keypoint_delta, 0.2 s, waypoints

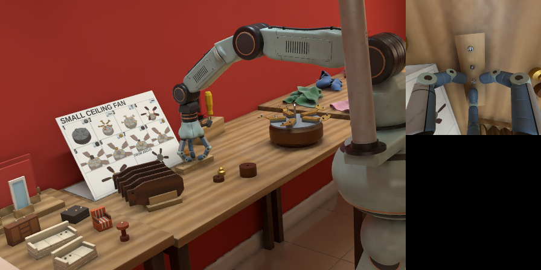R -95 589 1671, 0 100 -1, 21 0 -98, 26, tips 0 -21 132, 18 10 132, -18 10 132. Base. Camera 617, -3 29 96, 99 11 0

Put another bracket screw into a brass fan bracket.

R500500500501500495499500504t500503500i498499500m502499500 B500500500
